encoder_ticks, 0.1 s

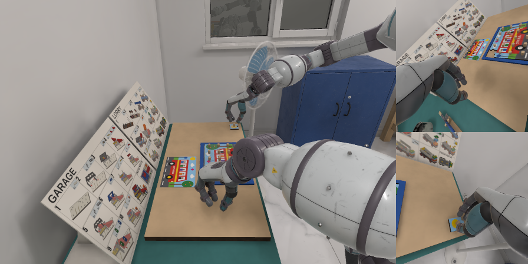R joints 46 63 -53 112 24 -73 80, 639 -398 873, 3 -1 -100, 87 -49 3, 18, tips 22 39 153, 34 77 154, 9 77 154. L joints 74 62 -76 107 62 -47 19, 681 260 944, 0 0 -100, -86 51 0, 18, tips 21 -39 154, 34 -77 155, 9 -77 154. Torso joints 538. Base. Camera 648 749 1451, 14 -86 -50, -99 -15 -3
2572,2769,1447,3324,2323,1213,2959,18,22,39,153,34,77,154,9,77,154,2895,2754,1186,3267,2756,1516,2263,18,21,-39,154,34,-77,155,9,-77,154,538,0,0,2048

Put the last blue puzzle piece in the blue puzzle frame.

2571,2764,1445,3318,2317,1214,2958,18,22,38,153,34,77,154,9,77,154,2895,2754,1186,3267,2756,1515,2262,18,21,-39,154,34,-77,155,9,-78,154,538,0,0,2048
